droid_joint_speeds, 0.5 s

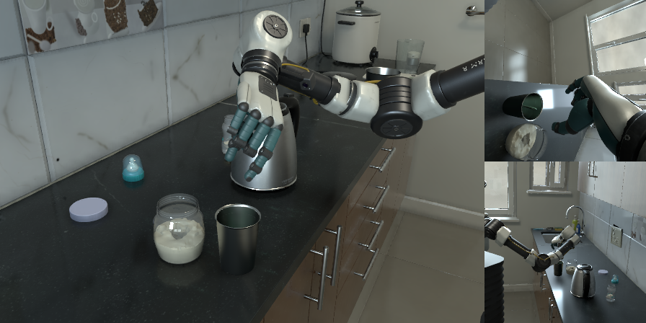R joints 31 44 81 -93 90 79, 510 -302 196, 51 10 -85, -8 99 7, 49, tips 15 3 124, 15 91 125, 7 44 74, -10 40 66, -21 39 60. Torso joints 380. Camera 685 302 488, -26 -87 -42, -96 28 1

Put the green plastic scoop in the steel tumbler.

done
